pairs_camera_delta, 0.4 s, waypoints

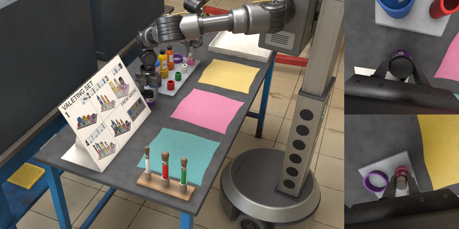R 99 -307 2140, 0 80 61, 85 32 -41, 28. L -107 -90 1879, 0 79 61, 89 27 -36, 57. Base. Camera 1110, 0 -80 -60

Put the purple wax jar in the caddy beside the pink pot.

R: position x=+1 y=+0 z=+0 grip=+22 | L: position x=+0 y=-1 z=+0 rotation rx=+0.0 ry=-0.1 rz=+0.0 grip=-5 | base forward=+0 left=+0 turn_left=+0.0
